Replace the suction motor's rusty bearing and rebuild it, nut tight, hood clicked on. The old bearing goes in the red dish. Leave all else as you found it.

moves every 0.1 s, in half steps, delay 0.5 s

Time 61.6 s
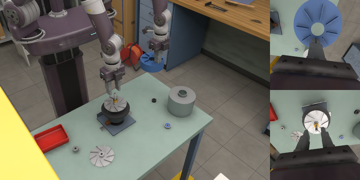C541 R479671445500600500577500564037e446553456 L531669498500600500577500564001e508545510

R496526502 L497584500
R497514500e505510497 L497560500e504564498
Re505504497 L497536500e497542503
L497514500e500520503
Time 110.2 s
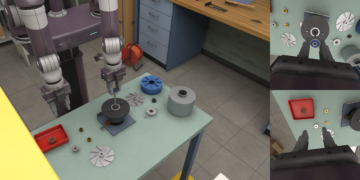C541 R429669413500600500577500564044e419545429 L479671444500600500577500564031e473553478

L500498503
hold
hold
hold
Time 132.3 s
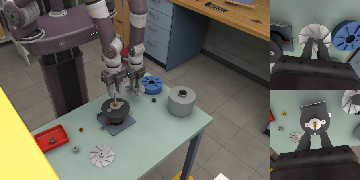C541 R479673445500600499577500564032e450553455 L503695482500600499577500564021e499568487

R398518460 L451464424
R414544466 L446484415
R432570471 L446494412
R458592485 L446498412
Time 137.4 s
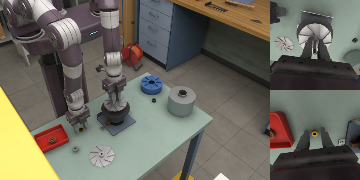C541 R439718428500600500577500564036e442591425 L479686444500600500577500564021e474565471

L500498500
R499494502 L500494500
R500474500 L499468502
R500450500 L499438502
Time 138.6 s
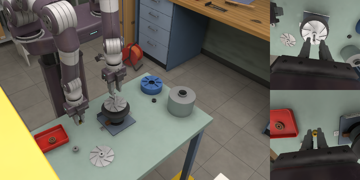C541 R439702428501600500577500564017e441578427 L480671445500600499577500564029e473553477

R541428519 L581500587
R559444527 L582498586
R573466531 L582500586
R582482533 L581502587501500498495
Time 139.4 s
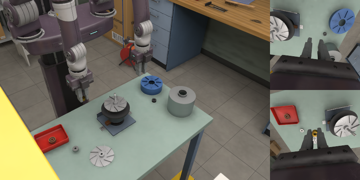C541 R449670433500600500577500564017e435545441 L511669477500600499577501564022e495546494

R564500526 L527596531
R547504519 L511604515
R525510511 L499594504
R506516505 L496572502
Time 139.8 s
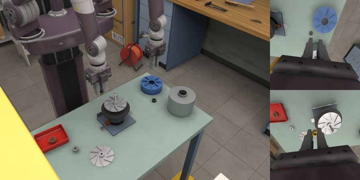C541 R467669440500600500577500564017e443546450 L527672494499600499577501564017e507548506

R499512502 L496540502
hold
hold
hold
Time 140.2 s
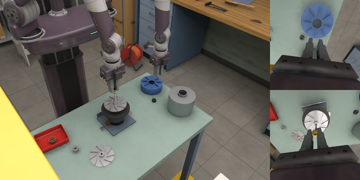C541 R480669445500600500577500564017e448549455 L533692499499600500577501564017e519564507

hold
hold
R497498497 L498498496
hold
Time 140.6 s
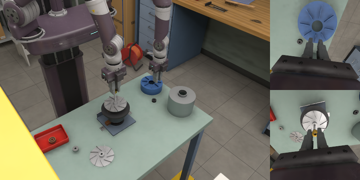C541 R480671445500600500577500564017e450552455 L533699499500600500577500564017e521574506

R496498499 L497498497
hold
hold
hold
R497500500
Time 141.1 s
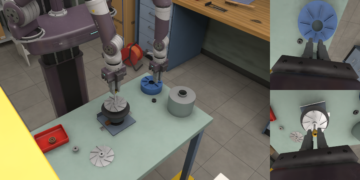C541 R480671445500600500577500564017e450552455 L533699499500600500577500564017e521574505

R496502502
R496506502
R496506502
R497506500
R497506500
R497506500
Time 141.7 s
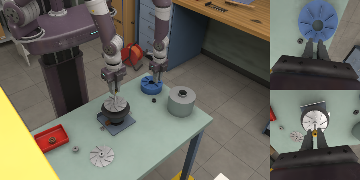C541 R480672445500600500577500564017e450552455 L533699499500600500577500564017e521574505

hold
hold
hold
R496502499503500497500 L497516503
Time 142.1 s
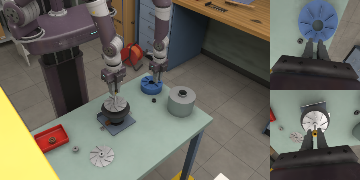C541 R480673445500600500577500564017e451553455 L533699499500600500577500564017e521574505

R494504498506500492500 L496534505
R494510498e498502487 L496540505e502542501
R496518499e504506493 L497534500e495538503
R496534502496500505500 L496520502
R497548503494500508500
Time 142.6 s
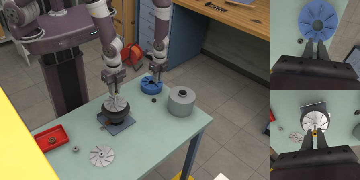C541 R480674445500600500577500564017e451554455 L533699499500600500577500564017e521574505

R497544503
R499532502
hold
R496504502
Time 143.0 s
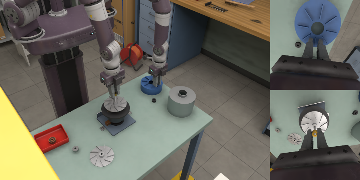C541 R480676445504600503577495564017e451555453 L533707499500600500577500564017e521581505

hold
R497500500499500502515 L498498499500500500483
hold
L497498500
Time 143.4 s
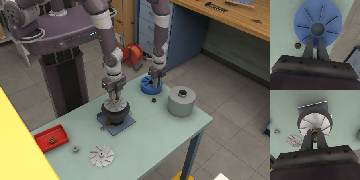C541 R480684445500600500577500564017e455562453 L533708499500600500577500564017e521582506

hold
R497492500 L497492500
R497468500 L497464500
R497442500 L497432500
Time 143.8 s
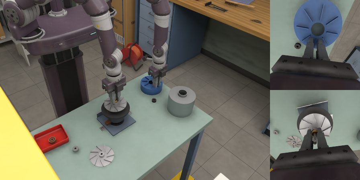C541 R480686445500600500577500564031e456563453 L533708499500600500577500564001e521582506

R496428499 L497404500
R494430492 L497390500
R490452465 L497384500
R484476436500500500503 L497384497
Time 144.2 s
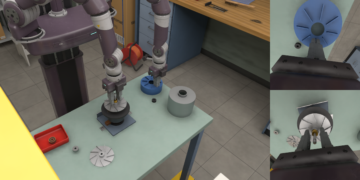C541 R480685445500600500577500564032e456563454 L533707499500600500577500564001e521582506

R477494412 L492388488
R473498399 L481394473
R470500393 L461416451
R472500392 L445440429
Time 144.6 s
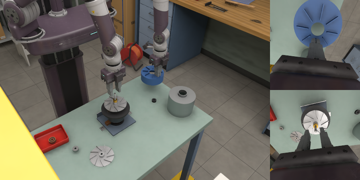C541 R479671444500600500577500564032e450552455 L533687499501600499577500564001e517565508

R472506392 L432468416
R473514396498500499503 L429488411
R479540408 L429498408
R483566425 L429500408
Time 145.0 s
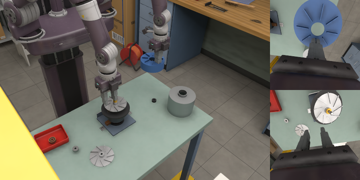C541 R475669425500600500577500564035e445551445 L530665496501600499577500564001e506546511

R486590454 L429498408
R491602479 L428498409
R495610496 L428498409
R497608500 L429500411
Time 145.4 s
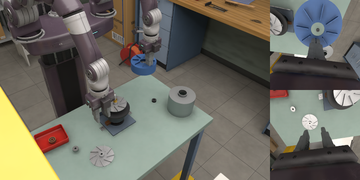C541 R470672403501600500577499564038e440556432 L517659478501600500577499564001e495540504

R499592502 L430500409
R500568503 L432500413
R500538503 L445502432
L464504456
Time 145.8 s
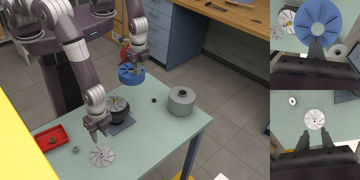C541 R468691394500600500577499564038e440572422 L502659459501600500577499564001e486542493

L481502479
hold
hold
hold
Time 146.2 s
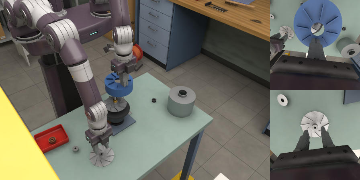C541 R467708394500600500577500564038e442590420 L489659441501600500577499564001e477546483

hold
hold
R500498503
R502498504 L499498504
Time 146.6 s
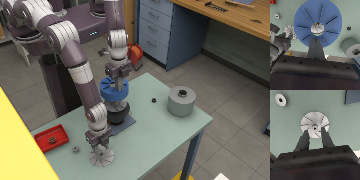C541 R467709394501600500577500564038e442591420 L485660436500600500577500564001e475549480

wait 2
L500498503
hold
R497506503 L500510503
R496522502 L500528503
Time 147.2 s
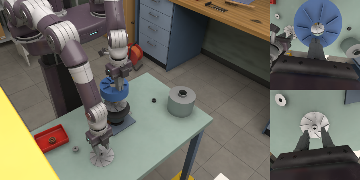C541 R468709394501600500577500564038e443591420 L485660436500600500577500564001e475549480

R497532500 L500546503
R498532499 L500554503
R499524502 L500556503
R497512503500500500500 L499556504
R500500503 L497554503
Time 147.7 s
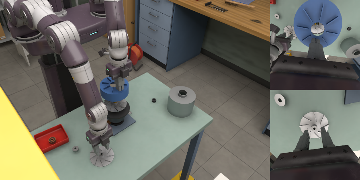C541 R468709394501600500577500564038e443592420 L485661437500600500577500564001e475549480

L497550503
L499542504
L500530503
L500516503
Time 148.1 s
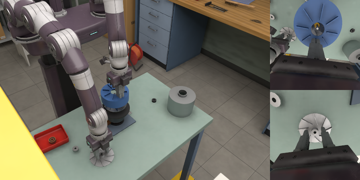C541 R467716394500600500577500564038e442598420 L486672437500600500577500564001e476557475

hold
L499500502
R499498502500500500462 L499500502500500500515
hold
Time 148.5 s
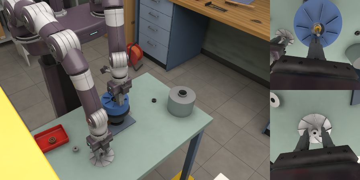C541 R467716394500600500577500564038e442599420 L485683437500600500577500564001e477565472

hold
hold
R500494503 L500494503
R500472503 L500468503
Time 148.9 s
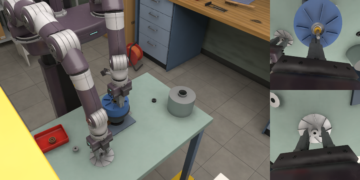C541 R467716394501600500577500564038e442599420 L485685437500600500577500564001e477567471

R499444502 L500442503
R499418502 L500428503
R499404502 L505430510500500500505
R502398501 L523450525
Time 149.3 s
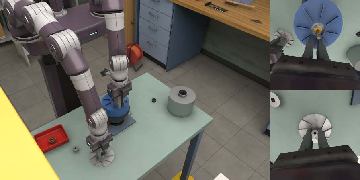C541 R467716394500600500577500564021e442599420 L485685437500600500577500564016e477567471

R500398503 L543476545500500500508
R502400504 L562494563
R502400510 L573498575503500500507
R506404524 L576498581
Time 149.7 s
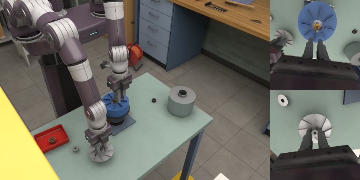C541 R467704394501600499577500564021e442589420 L486674437500600499577500564016e476560474

R509414542 L575498582501500498506
R514436567 L574498579
R518458584 L577500579500500500508
R523478593 L576510578
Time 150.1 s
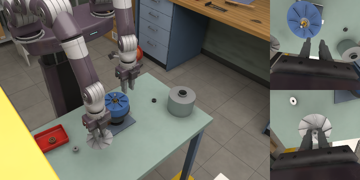C541 R467683394501600500577500564021e440571423 L496669447500600499577501564036e481553480

R523490596 L573522575501500498503
R523498599 L560548562
R522498598 L545574546
R522498595 L525594529
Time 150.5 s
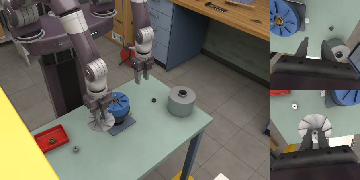C541 R470668405501600499577500564021e438555431 L512669463500600499577501564050e492550489

R520500593 L510604513
R516500580 L499606504
R512502560 L496604502
R506510536 L497588500
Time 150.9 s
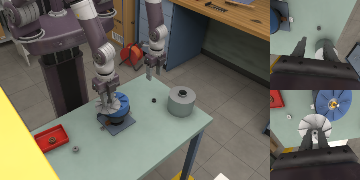C541 R475666424500600499577500564021e442550442 L526676477499600500577501564052e504554496

R503516518500500500500 L498566499
R500512506 L497536500
hold
hold
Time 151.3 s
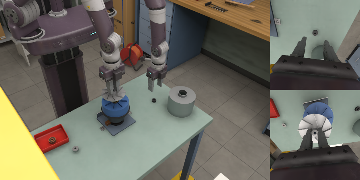C541 R479666442500600499577500564021e446548454 L528698480499600500577500564052e512572494

hold
hold
R497498500 L498498499
R496498499 L497498497
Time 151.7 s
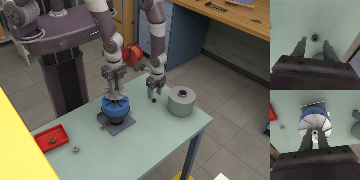C541 R480669445500600500577500564021e449550456 L529710480500600500577500564052e515585492

hold
hold
L497498500
hold
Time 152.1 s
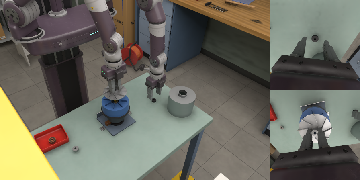C541 R480669445500600500577500564021e449550456 L528710480500600500577500564052e515585492

hold
R497502500
R497504500
R497506500
R497506500
R497508500
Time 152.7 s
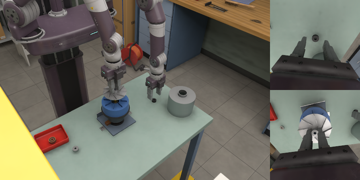C541 R480669445500600500577500564021e448550456 L528710479500600500577500564052e514585491

R497506500
R496504502
hold
hold
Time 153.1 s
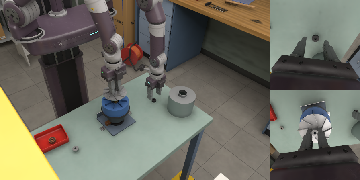C541 R480670445500600500577500564021e449551456 L528710479500600500577500564052e514585491

hold
hold
hold
hold
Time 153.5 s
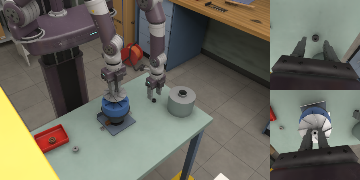C541 R480672445500600500577500564021e450552456 L528710479500600500577500564052e514585491

hold
R494500500504500495500 L499516502500500500492
R493502499506500492500 L499532502
R493510499505500494500 L499538502
R494516500 L499532502
R496526502498500506500 L499520502
R497532503494500510500
R497528503
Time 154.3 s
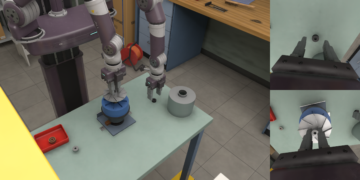C541 R480672445501600500577499564021e449552455 L528711479500600500577500564045e515586491

R497520503
hold
R496502502
hold
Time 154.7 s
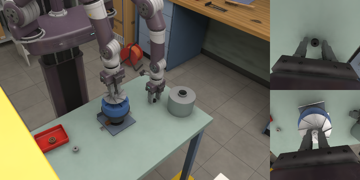C541 R480675445503600502577496564021e450554454 L529718480500600500577500564044e515593491

R497500503500500500510 L497498500500500500460
R497500503500500500508 L497498500500500500460
L497498500498500499473
hold
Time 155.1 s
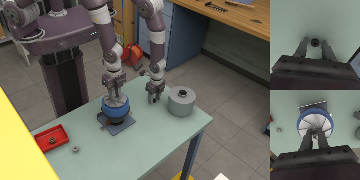C541 R480680445500600500577500564021e453559455 L529718480500600500577500564044e515593491

R498494499 L499494502
R498470499 L499472502
R496444499 L497446500
R491444495500496500500 L497422500
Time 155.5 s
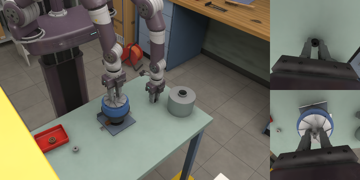C541 R480680445500600500577500564029e453559455 L528718480500600500577500564024e515593491

R483460489500492500503 L497408500
R474480475500482500500 L498402499502500501500
R465492465500472500500 L498402499
R454498455500466500500 L497402497
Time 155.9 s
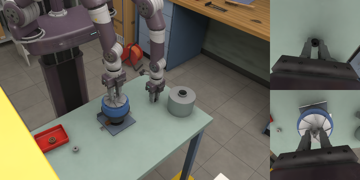C541 R480678445500600500577500564029e452557455 L529716480500600499577500564024e515591491

R451498453500464500505 L493402496
R449498452500462500500 L481406489
R451498450500462500503 L467414480
R449498449499462502500 L449434464
